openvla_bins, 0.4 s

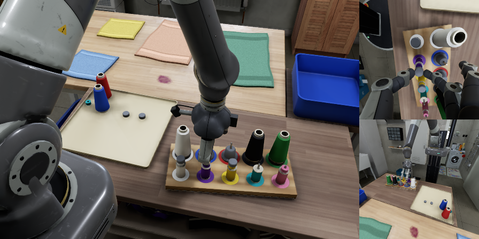R 78 93 888, 0 74 68, 26 -65 71, 20, tips 0 -23 176, 30 103 172, 0 20 178, -30 103 172. Base. Camera 1620, 0 -73 -68

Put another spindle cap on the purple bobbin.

128 132 132 128 128 128 8 128 128 128 128 128 128 128 128 128 128 128 128 128 128 128
